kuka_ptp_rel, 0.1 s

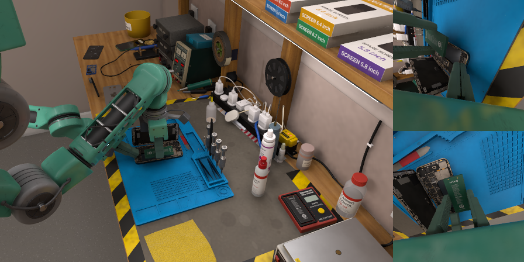R joints -8 -43 78 80 114 154 -31, 366 -184 41, 0 -1 -100, -44 -90 1, 35. L joints -61 -54 73 80 129 73 112, 326 -131 13, 68 -30 -67, -62 27 -74, 0. Torso joints 385. Base. Camera -8 -825 713, 49 61 -63, 78 -62 1

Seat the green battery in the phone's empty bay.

R: PTP_REL {A1 -0.84, A2 1.08, A3 -1.19, A4 -0.15, A5 0.51, A6 -0.58, A7 1.24}
R: GRIP(0.1)
